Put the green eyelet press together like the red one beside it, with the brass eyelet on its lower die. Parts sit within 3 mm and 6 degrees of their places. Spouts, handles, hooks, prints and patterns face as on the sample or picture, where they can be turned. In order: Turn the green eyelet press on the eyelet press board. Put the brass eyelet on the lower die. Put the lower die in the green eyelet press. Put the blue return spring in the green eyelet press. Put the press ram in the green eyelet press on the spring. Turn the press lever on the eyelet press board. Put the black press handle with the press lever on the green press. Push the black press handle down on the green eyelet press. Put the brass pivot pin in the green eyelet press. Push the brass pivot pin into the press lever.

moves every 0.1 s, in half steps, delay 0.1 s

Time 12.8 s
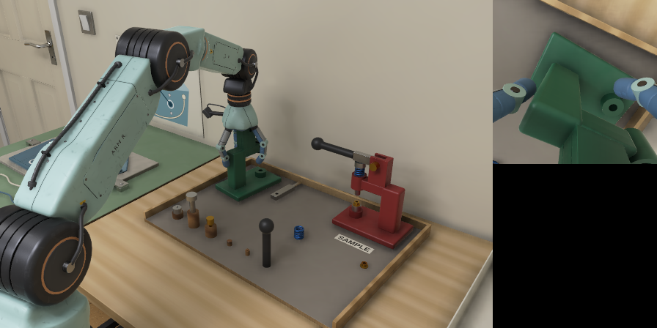C527 R492638525500600500575500566080t500452647i542524647m458524647e458553448

Rt500505500i496498500m504497500
Rt500499500i496498500m504498500
Rt500499500i496497500m505498500
Ri496497500m505498500
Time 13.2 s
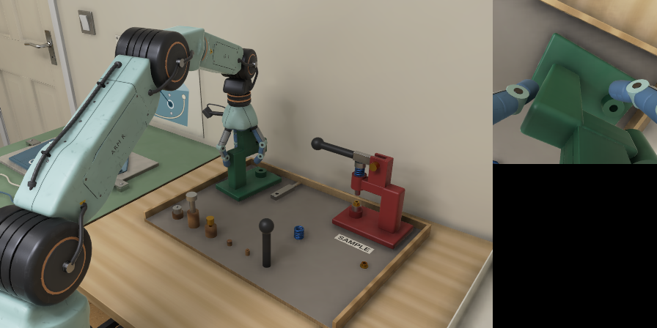C527 R492638525500600500575500566073t500453647i538522647m462522647e458553448

Ri495497500m505497500
Ri495498500m505497500
Ri495498500m505497500
Ri495498500m505497500
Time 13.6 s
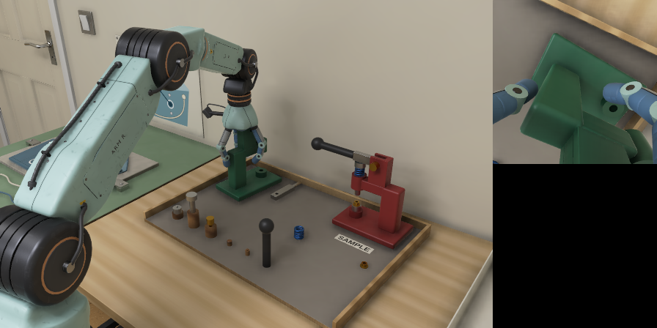C527 R492639525500600500575500566065t500453647i533519647m468519647e458553448

Ri495497500m505497500
Ri495497500m505497500
Ri495497500m505497500
Ri495497500m505497500
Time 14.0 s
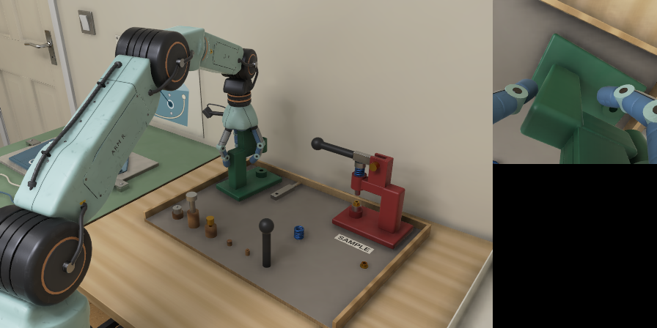C527 R492638525500600500575500566057t500453647i527516647m474516647e458553448

Ri495497500m505497500
Ri495497500m505497500
Ri495497500m505497500
Ri495497500m501499500
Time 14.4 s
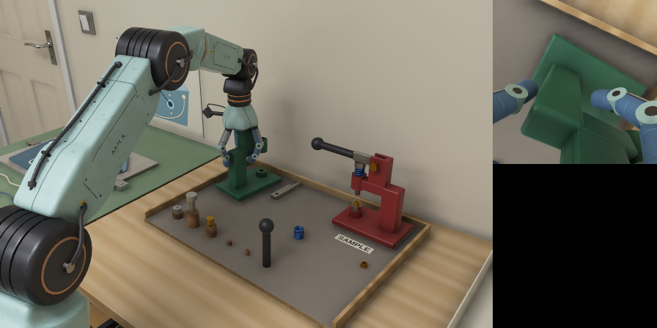C527 R492639525500600500575500566049t500453647i522513647m478513647e458553448

Ri495497500m500500499
Ri495497500
Ri495497500
Ri495497500
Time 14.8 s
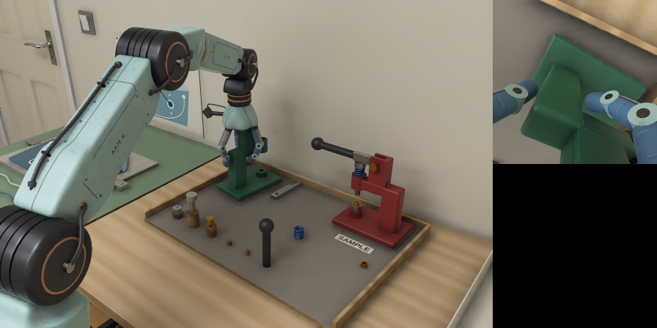C527 R492639525500600500575500566044t500453647i515509647m478512647e458553448

Ri497498500
Rt500509499i490494495m511494496
Rt500525494i474485481m528485484
Rt500539485i461477461m542477465
Rt500545479i459474451m546475454
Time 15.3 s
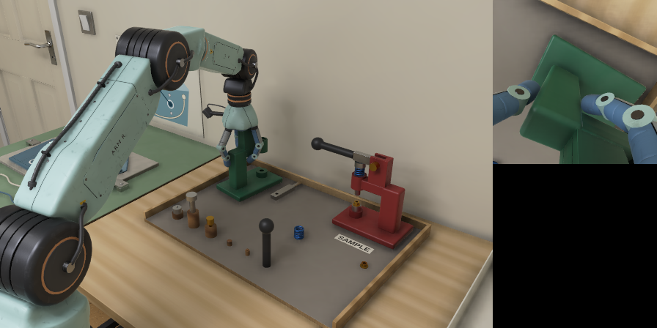C527 R492639525500600501575500566038t500456647i511509646m480511646e458553448

Ri462473453m544476455
Ri463473454m543476456
hold
Ri464472455
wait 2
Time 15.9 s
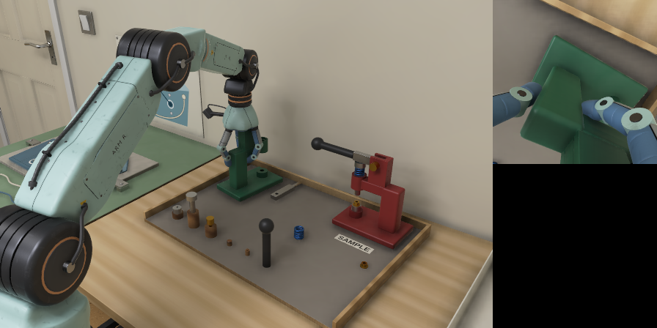C527 R492639525499600500575501566033t500458646i508509645m483510645e459553448

hold
hold
Ri464471455
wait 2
R497486501i465470455
R497476501501498498500
R497466497501492498500
R498458489501484498500i462473453
R499460480503474499500
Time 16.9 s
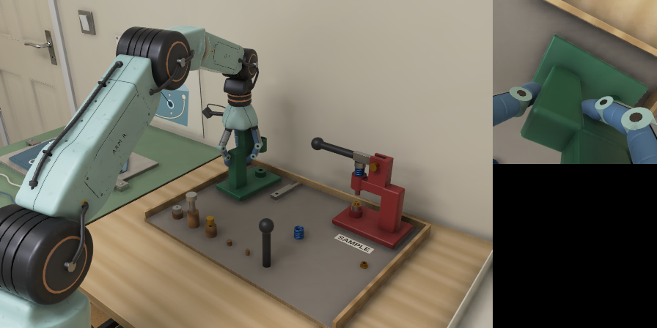C527 R492638524498600499571502571033t500458646i509509645m483510645e458551448

R502468473503466497500
R500456470501462496500
R499458470501462496500
R499468470503462497500
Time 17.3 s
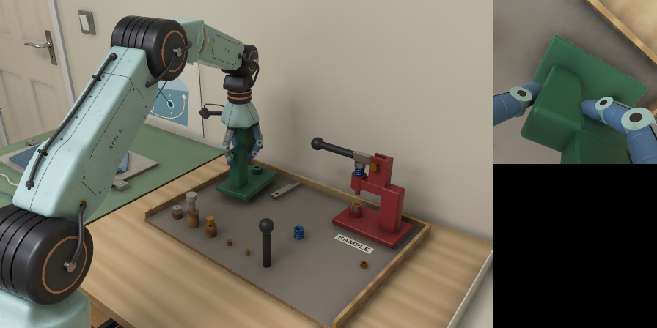C527 R492634518499600499549501587033t500458646i508509645m483510645e457545443

R497480467503462497500
R499478470503462497500
R499478470501462496500
R499480470501462496500
